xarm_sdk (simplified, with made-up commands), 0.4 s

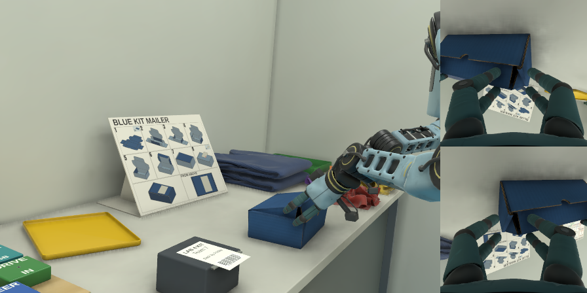R 374 -106 94, 65 35 -67, -25 94 25, 44, tips 18 -30 131, 19 29 131, -19 30 131, -19 -30 131. L 370 108 93, 66 -33 -67, 23 94 -25, 42, tips 18 30 131, 19 -28 131, -19 -31 131, -19 30 131. Base. Camera 55 1121 392, 47 -87 -15, -87 -48 6
right.set_servo_cartesian([373.6, -106.0, 94.4, 159.8, 44.2, -179.7])
right.set_gripper_position(331)
right.move_thumb(18.3, -30.3, 131.3)
right.move_index(18.6, 29.5, 130.7)
right.move_middle(-18.6, 29.7, 131.3)
right.move_ring(-18.6, -29.9, 131.0)
left.set_servo_cartesian([369.5, 107.7, 93.5, -159.8, 44.2, -179.1])
left.set_gripper_position(317)
left.move_thumb(18.4, 29.6, 131.3)
left.move_index(18.6, -28.2, 130.6)
left.move_middle(-18.6, -31.1, 131.3)
left.move_ring(-18.6, 29.6, 131.3)
base.move(0.0, 0.0, 0.0)

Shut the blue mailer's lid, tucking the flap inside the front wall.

right.set_servo_cartesian([366.1, -105.5, 75.7, 159.8, 24.3, -179.2])
right.move_thumb(18.3, -29.9, 131.5)
right.move_index(18.6, 29.4, 130.5)
right.move_middle(-18.6, 29.0, 131.2)
right.move_ring(-18.6, -29.7, 131.0)
left.set_servo_cartesian([361.3, 107.9, 74.9, -159.8, 24.2, -179.3])
left.set_gripper_position(331)
left.move_thumb(18.2, 29.6, 131.3)
left.move_index(18.6, -29.3, 131.6)
left.move_middle(-18.6, -28.8, 131.2)
left.move_ring(-18.6, 30.2, 131.2)
